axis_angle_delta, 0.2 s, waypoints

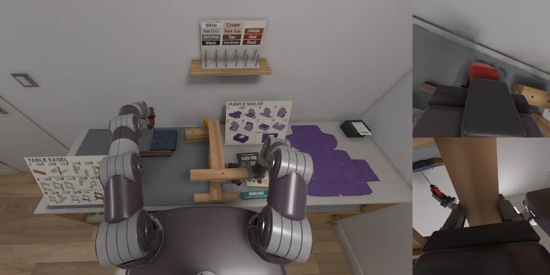R 358 -56 156, -2 100 0, -100 -2 6, 70. L 731 341 207, 56 13 -82, 22 -98 0, 46. Base. Head -1 53. Camera 18 -2 925, 60 -1 -80, -2 -100 0

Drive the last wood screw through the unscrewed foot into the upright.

right position: 0.0 0.0 0.0; rotation: -0.35 -0.80 -0.50 0.1; gripper: 6.0
left position: 0.0 -0.1 0.0; rotation: 0.87 0.50 0.02 0.2; gripper: 3.6
base: 0.0 0.0 0.0
